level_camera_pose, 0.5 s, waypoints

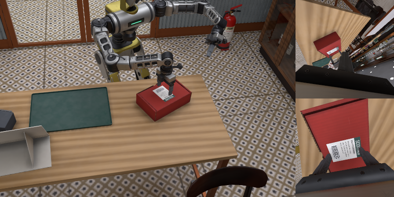R 162 1262 1319, 2 100 -2, 62 -3 -78, 86. L 414 1146 1494, -33 56 -76, 36 -67 -65, 0. Base. Camera 1377, 4 71 70, 100 -5 0
R540815580502600498562497422086 L604787623467556424536433435000 B500500500

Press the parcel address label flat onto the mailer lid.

R537797584509599489561486422086 L604787624467555424536433435000
